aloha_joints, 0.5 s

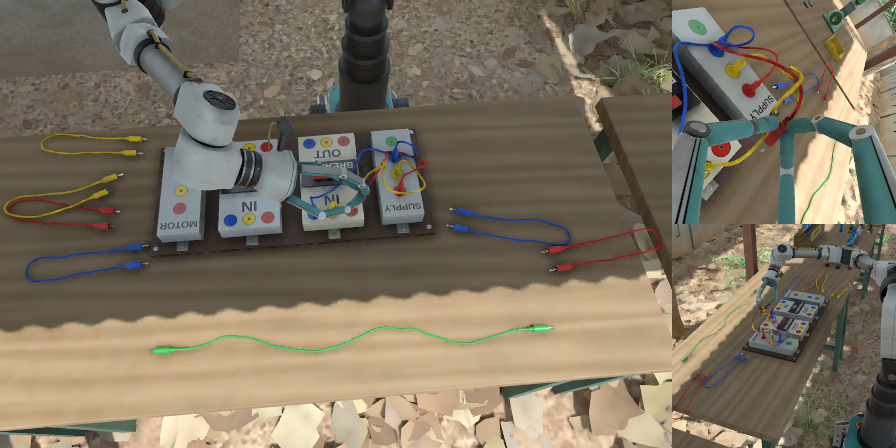R joints 88 50 -77 86 136 -67 2, 652 -91 150, -3 85 -52, 92 23 33, 6, tips 0 -13 199, 6 6 198, -4 6 197. Torso joints 277. Base. Camera 1069 -156 876, -44 2 -90, 8 100 -2
[1.539, 0.878, -1.341, 1.498, 2.371, -1.162, 0.034, 0.03, 0.000, -0.013, 0.199, 0.006, 0.006, 0.198, -0.004, 0.006, 0.197, 0.277, 0.000, 0.000, 0.000]

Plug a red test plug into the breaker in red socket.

[1.374, 0.904, -1.321, 1.432, 2.550, -1.122, -0.021, 0.00, 0.000, -0.002, 0.196, -0.004, -0.002, 0.194, 0.002, -0.002, 0.194, 0.277, 0.000, 0.000, 0.000]
